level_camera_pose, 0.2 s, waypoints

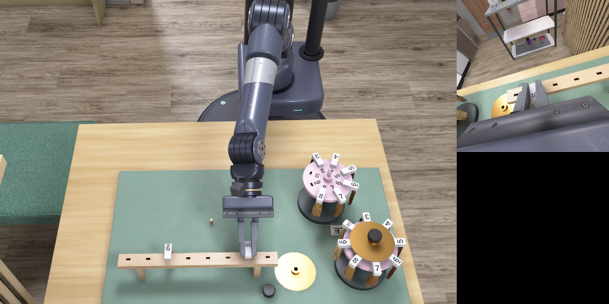R 44 1027 499, 1 56 -83, -100 -1 -2, 14. Base. Camera 1144, 0 80 60, 100 0 0
R511757375501556417400499498014 B500500500

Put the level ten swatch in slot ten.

R511753378501556417400500498009
